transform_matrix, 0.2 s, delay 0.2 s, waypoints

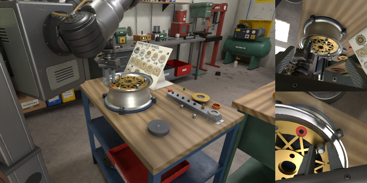R 412 -81 137, 0 0 -100, -14 99 0, 24. L 535 110 306, -21 -60 -77, 94 -33 0, 110. Base. Camera -295 -621 477, 80 42 -43, 46 -89 -1
right matrix: -0.990 -0.140 0.004 0.412 -0.140 0.990 0.003 -0.081 -0.005 0.002 -1.000 0.137; gripper: 0.024
left matrix: 0.251 0.945 -0.210 0.535 0.728 -0.327 -0.602 0.110 -0.637 -0.002 -0.771 0.306; gripper: 0.110
base: 0.000 0.000 0.000

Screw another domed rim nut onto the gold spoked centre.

right matrix: -0.996 -0.085 0.004 0.412 -0.085 0.996 0.002 -0.082 -0.004 0.002 -1.000 0.137; gripper: 0.000
left matrix: 0.256 0.943 -0.213 0.535 0.727 -0.333 -0.601 0.110 -0.637 -0.001 -0.770 0.307
base: 0.000 0.000 0.001
